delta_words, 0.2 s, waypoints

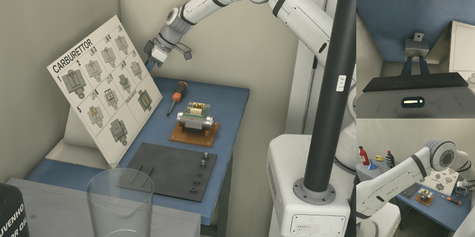R -106 654 1443, -55 84 -1, 2 0 -100, 19. Base. Camera 699, 1 49 87, 100 -2 0

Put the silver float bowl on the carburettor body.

R right 19 up 23 near 7 cw 2 close 12 B500500500
